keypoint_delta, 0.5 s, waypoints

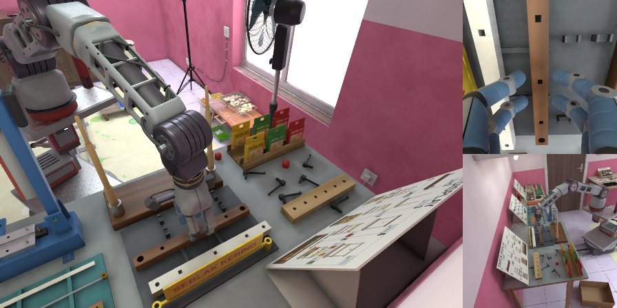R -80 505 350, 0 100 0, -52 0 85, 33, tips 18 -25 147, 18 24 147, -18 24 146, -18 -25 146. Base. Camera 572, 1 64 77, 100 -1 0

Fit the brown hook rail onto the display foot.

R500535501498500502503501495t500500500i500499500m500501500r500500500 B500500500
